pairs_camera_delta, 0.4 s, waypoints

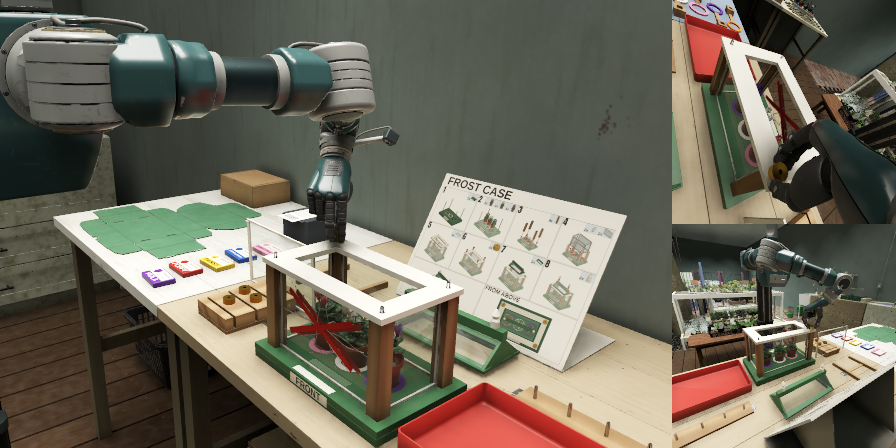R 4 16 1107, -1 95 31, -15 30 -94, 18, tips 14 29 124, 24 62 126, 6 61 125, -10 42 56, -22 42 51. Base. Camera 565, 1 -95 -30

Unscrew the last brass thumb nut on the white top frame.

position x=+2 y=-1 z=+0 rotation rx=+0.4 ry=-50.4 rz=-16.4 grip=-14 thumb thumb_x=+2 thumb_y=+12 thumb_z=-3 index index_x=-1 index_y=-7 index_z=-2 middle middle_x=+0 middle_y=-4 middle_z=-1 ring ring_x=+0 ring_y=+0 ring_z=+0 little little_x=+0 little_y=+0 little_z=+0 | base forward=+0 left=-1 turn_left=+0.0
